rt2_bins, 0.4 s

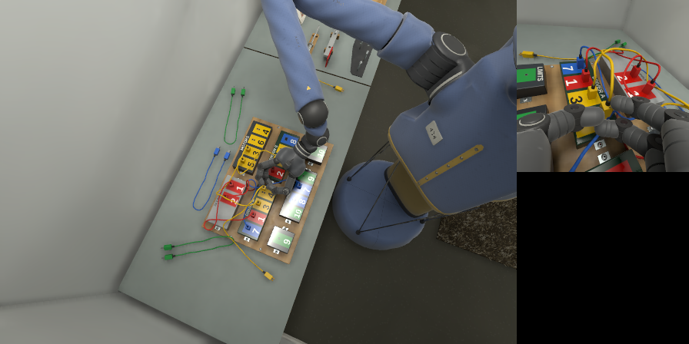R 676 -156 941, 80 21 -56, 34 -93 14, 0, tips 0 -10 156, 15 19 164, -15 0 155. Base. Camera 768 131 2005, -8 -31 -95, -92 39 -5

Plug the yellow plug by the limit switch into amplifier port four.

0 132 131 127 130 125 130 255 128 128 128 128 128 128 128 128 128 128 128 128
